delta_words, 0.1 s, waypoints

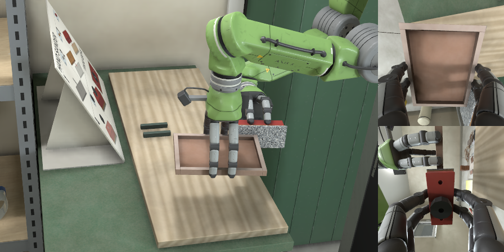R 193 712 1174, 6 0 -100, 1 100 0, 39, tips 18 -27 145, 18 28 146, -18 28 146, -18 -27 145. L 104 705 1075, 0 100 0, -6 0 100, 126, tips 18 73 146, 18 -71 146, -18 -72 146, -18 72 146. Base. Camera 870, 3 52 86, 100 -6 0

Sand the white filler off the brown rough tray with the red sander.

R right 45 up 3 away 1 tipleft 1 close 15t500534484i501452473m501452474r501546476 L right 5 up 1 away 3 ccw 1 close 12t500463505i500565498m500563499r500427496 B500500500
